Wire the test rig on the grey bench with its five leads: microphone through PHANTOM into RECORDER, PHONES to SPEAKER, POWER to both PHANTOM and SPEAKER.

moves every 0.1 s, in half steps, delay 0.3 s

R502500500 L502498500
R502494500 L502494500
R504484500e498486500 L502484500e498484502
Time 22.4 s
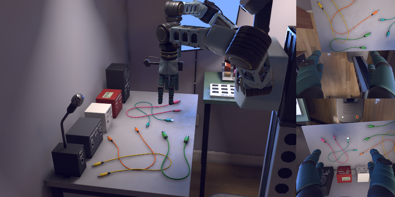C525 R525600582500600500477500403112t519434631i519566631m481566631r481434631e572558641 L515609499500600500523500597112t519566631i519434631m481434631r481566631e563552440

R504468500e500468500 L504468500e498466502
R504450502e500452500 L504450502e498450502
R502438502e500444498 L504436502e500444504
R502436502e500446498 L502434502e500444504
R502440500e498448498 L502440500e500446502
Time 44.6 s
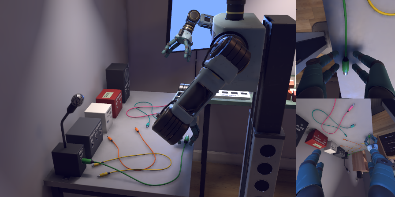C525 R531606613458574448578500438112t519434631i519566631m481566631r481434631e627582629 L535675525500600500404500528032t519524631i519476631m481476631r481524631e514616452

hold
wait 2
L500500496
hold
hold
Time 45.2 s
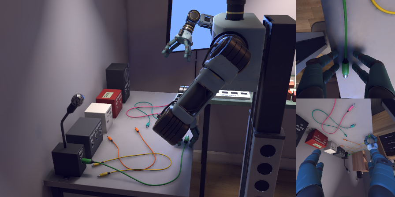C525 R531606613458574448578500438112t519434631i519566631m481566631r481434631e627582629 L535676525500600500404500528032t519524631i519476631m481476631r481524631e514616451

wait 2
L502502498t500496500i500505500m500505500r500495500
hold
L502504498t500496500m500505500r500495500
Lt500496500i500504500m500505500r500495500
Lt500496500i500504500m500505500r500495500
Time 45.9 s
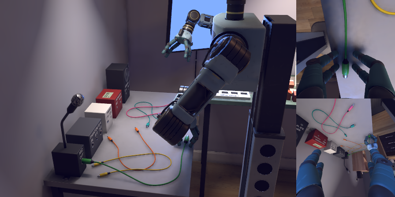C525 R531606613458574448578500438112t519434631i519566631m481566631r481434631e627582629 L535676525500600500404500528030t519523631i519477631m481477631r481523631e514616451

Lt500496500i500504500m500505500r500495500
Lt500496500i500504500m500505500r500495500
Lt500496500i500504500m500505500r500495500
Lt500496500i500504500m500501500r500499500
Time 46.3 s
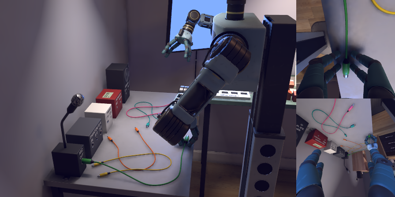C525 R531606613458574448578500438112t519434631i519566631m481566631r481434631e627582629 L535676525500600501404500528018t519517631i519483631m481482631r481517631e514616451

L500504496t500496500i500504500
Lt500496500i500504500r500500499
Lt500496500i500504500
Lt500496500i500502500
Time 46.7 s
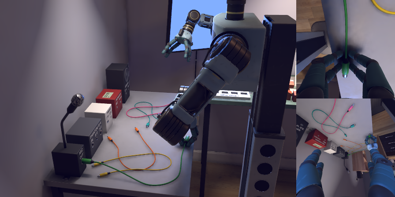C525 R531606613458574448578500438112t519434631i519566631m481566631r481434631e627582629 L535676525500600501404500528010t519513631i519486631m481484632r481516632e514616451

Lt500496500i500499500
Lt500495500
Lt500495500
Lt500495500
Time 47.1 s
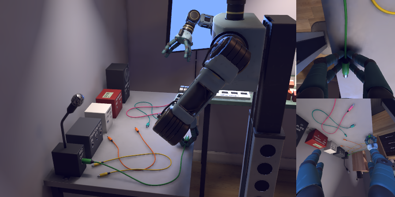C525 R531606613458574448578500438112t519434631i519566631m481566631r481434631e627582629 L535676525500600501404500528003t519509631i519490631m481484631r481517631e514616451

Lt500494500
Lt500496498i500506498m500506498r500495499
Lt500491495i500516494m500516494r500486495
Lt500486491i500524488m500524489r500478490
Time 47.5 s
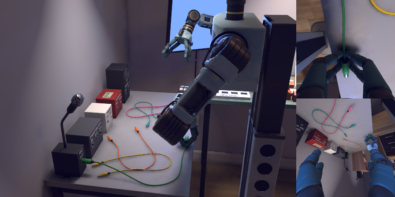C525 R531606613458574448578500438112t519434631i519566631m481566631r481434631e627582629 L535676525500600500404500528002t519505632i519487631m481483632r481517631e514616451

Lt500484491i500525487m500524488r500477489
Li500524488m500523489
Lr500478490
Li500524488
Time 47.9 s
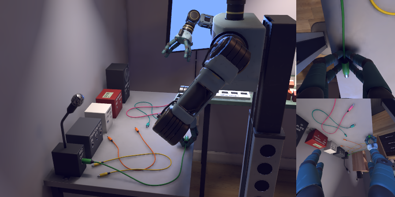C525 R531606613458574448578500438112t519434631i519566631m481566631r481434631e627582629 L535676525500600500404500528001t519505631i519488631m481485631r481515631e514616451

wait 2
L502490498t500477486i500533480m500532481r500469482
L502472498t500474483i500537475m500536476r500464477
L500438498500498500500i500538474m500537476
L494410495500496500500
L473390491500484500500
L447388483500468500500e459452486
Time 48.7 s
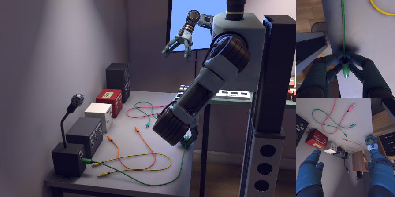C525 R531606613458574448578500438112t519434631i519566631m481566631r481434631e627582629 L535673525500600500404500528001t519505631i519488631m481486631r481514630e513615451

L412406473500448500500e461444466
L383430464500430500500e471446451
L366460458500420500500
L358480455500416500500
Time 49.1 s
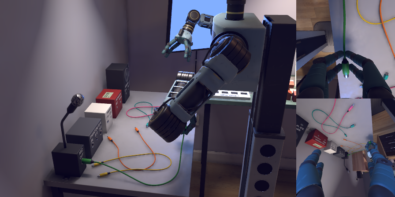C525 R531606613458574448578500438112t519434631i519566631m481566631r481434631e627582629 L530656523500600501401500517001t519505631i519488631m481486631r481514630e508609449

L356494455498414500500
L356498455500414500500
L356502455500412502500
L356506455500412502500
